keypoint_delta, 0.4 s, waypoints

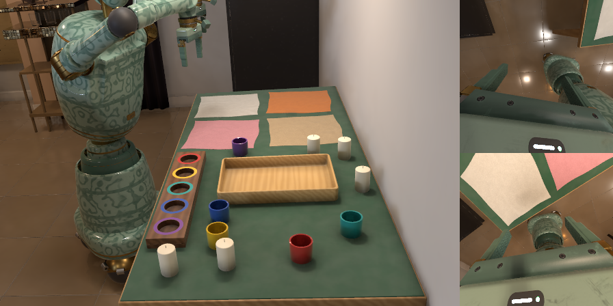R -177 455 1757, 0 100 0, -40 0 -92, 110. L -178 445 2167, 0 100 0, -40 0 -92, 110. Base. Camera 1467, -3 44 90, 100 8 0

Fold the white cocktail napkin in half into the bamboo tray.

R499500500501499501501499501 L500500500 B537448580
